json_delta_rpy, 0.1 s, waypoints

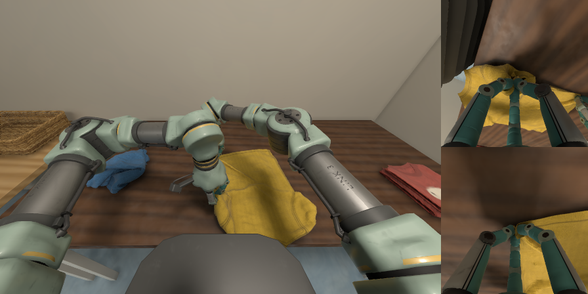R 606 32 817, 0 2 -100, -47 -88 -1, 3, tips 0 -6 148, 10 7 147, -8 6 147. L 359 21 890, 0 -9 -100, 50 86 -8, 1, tips 0 6 147, 6 -6 148, -9 -5 142. Base. Head 0 40. Camera 111 1 1299, 76 0 -65, 0 -100 0

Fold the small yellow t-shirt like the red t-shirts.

{"right": {"position": {"x": -2.8, "y": -1.4, "z": -3.4}, "rotation": {"roll": 0.0, "pitch": 0.1, "yaw": 0.1}, "grip": 0.33, "thumb": {"thumb_x": 0.0, "thumb_y": 34.3, "thumb_z": -26.5}, "index": {"index_x": -37.1, "index_y": -23.1, "index_z": -35.7}, "middle": {"middle_x": 38.4, "middle_y": -24.0, "middle_z": -38.6}}, "left": {"position": {"x": 0.5, "y": 0.3, "z": 0.1}, "rotation": {"roll": 0.7, "pitch": 0.0, "yaw": 0.0}, "grip": 0.28, "thumb": {"thumb_x": 0.0, "thumb_y": -31.8, "thumb_z": -24.9}, "index": {"index_x": -39.0, "index_y": 25.4, "index_z": -40.3}, "middle": {"middle_x": 27.1, "middle_y": 15.8, "middle_z": -22.8}}, "base": {"forward": -0.1, "left": 0.3, "turn_left": 0.0}}
